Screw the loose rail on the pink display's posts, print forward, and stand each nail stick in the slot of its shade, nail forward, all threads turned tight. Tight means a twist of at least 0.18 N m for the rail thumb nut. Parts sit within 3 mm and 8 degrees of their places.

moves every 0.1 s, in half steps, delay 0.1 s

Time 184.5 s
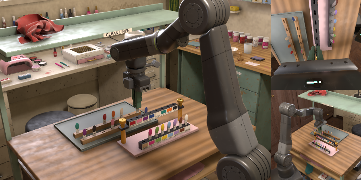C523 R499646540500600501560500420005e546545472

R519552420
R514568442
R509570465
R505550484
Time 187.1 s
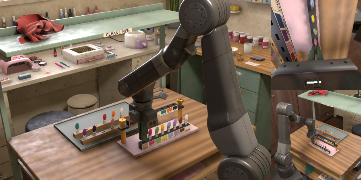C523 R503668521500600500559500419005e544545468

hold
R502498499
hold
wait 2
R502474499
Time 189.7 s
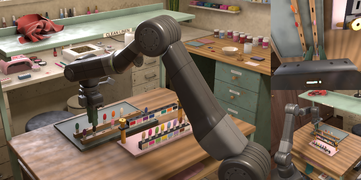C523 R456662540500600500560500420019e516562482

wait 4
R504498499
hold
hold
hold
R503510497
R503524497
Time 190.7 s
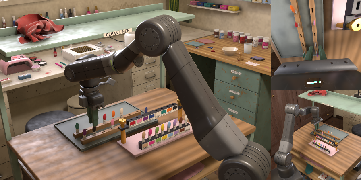C523 R456662540500600500560500420019e516562482

R501534497
R501536497
R501530497
R504518499
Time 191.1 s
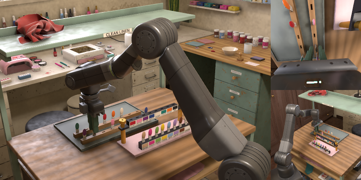C523 R456670540500600500560500420019e514564484

R504508499
hold
R502498499
R502498499501500502481
hold
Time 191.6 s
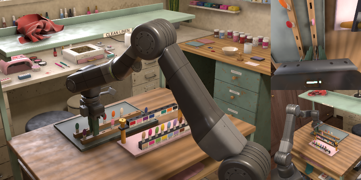C523 R456672540500600500560500420019e513565484

R502498499
hold
hold
hold
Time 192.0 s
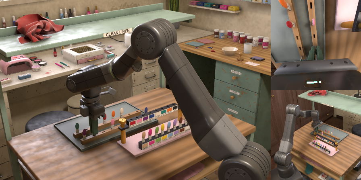C523 R456672540500600500560500420005e513565484

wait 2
R504474499
R504448499
R513438502
R528442508
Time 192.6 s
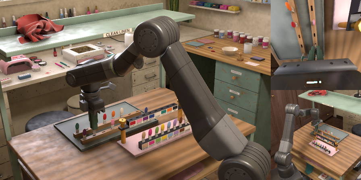C523 R457665540499600500560501420005e515563483

R552448516
R573454524499500498500
R590460529
R599466532
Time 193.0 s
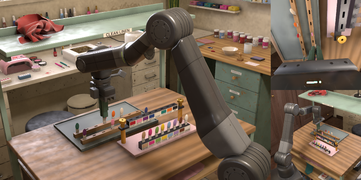C523 R469654544500600500560500420005e524557482

R603474535
R603480535
R602484533
R602486533
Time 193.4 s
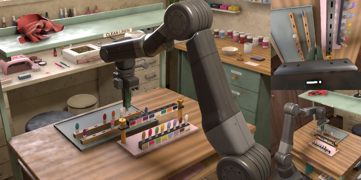C523 R491649552500600500560500420005e536552482

R602490533
R602492533
R602492533
R600492534
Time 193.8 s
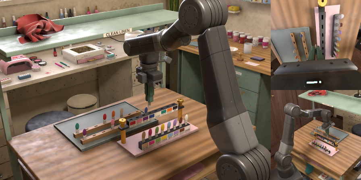C523 R513647560500600500560500420005e546549483

R592492530
R580494526
R556496517
R535500509500502500500
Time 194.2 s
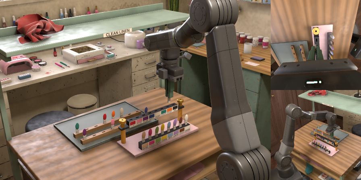C523 R532646566500600500560500420005e553548485

R516504505
R504510501
hold
R501502497
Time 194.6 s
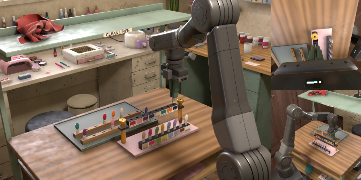C523 R535648568500600500559500419005e554548486

R501500497
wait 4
R499500498
R499500496
hold
hold
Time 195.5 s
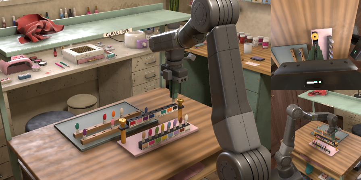C523 R535648567500600500559500419005e554548487

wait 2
R501502497
R501504497
R501508497
R501510497
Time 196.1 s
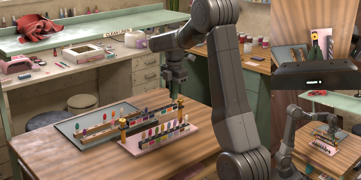C523 R535649567500600500559500419005e554548487

R501510497
R501510497
R501510497
R501510497
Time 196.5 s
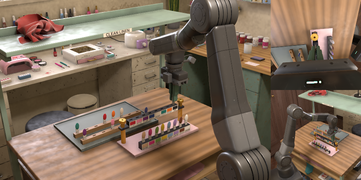C523 R535651567500600500559500419005e553549487

R499506498
R499502498
R501500497502500499514
R501500497
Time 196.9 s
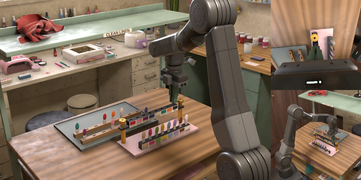C523 R535653567500600500559500419005e553549488

hold
hold
hold
hold
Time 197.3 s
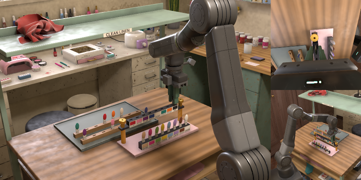C523 R535653567500600500559500419019e553549488

hold
hold
R501480497
R501458497
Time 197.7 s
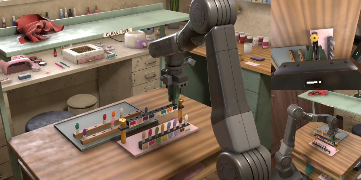C523 R535653567500600500559500419019e553549488

R501448497
R497452499
R489462499
R477476501
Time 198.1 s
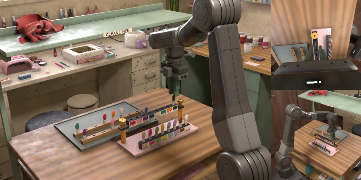C523 R535644567500600501559500419019e555547484

R456494502
R435508503
R418524502
R410534503
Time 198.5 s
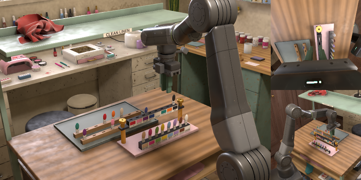C523 R523642568500600500559500419019e549550487

R408542503498498501500
R408546503
R408550503501500502500
R408546503
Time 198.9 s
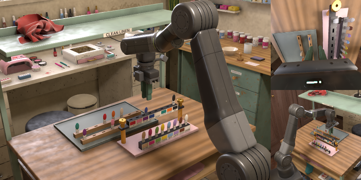C523 R503652569501600499560499420019e537557493

R408540503
R411532505
R418516502
R429502503501498502500
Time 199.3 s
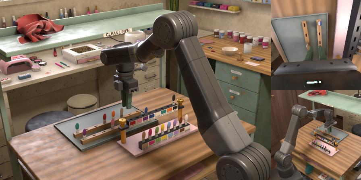C523 R485660570500600500560500420019e527563497

R450496502
R470496499
R487500500
R498506501
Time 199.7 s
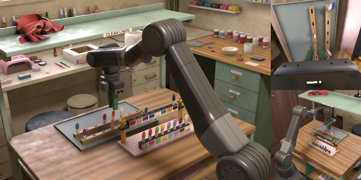C523 R473660571500600500560500420019e521568499

R502506499
R504502499
hold
hold
